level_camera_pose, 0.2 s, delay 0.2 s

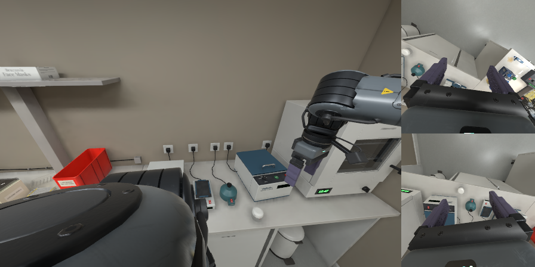R 320 313 321, 0 100 0, -89 0 -45, 94. L -42 315 65, 0 100 0, -89 0 -45, 94. Base. Camera 827, 0 45 89, 100 0 0
R580578330500600500411500455094 L490579266500600500411500455094 B500500500

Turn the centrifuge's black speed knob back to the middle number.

L489579266500600500411500455094 B535437620
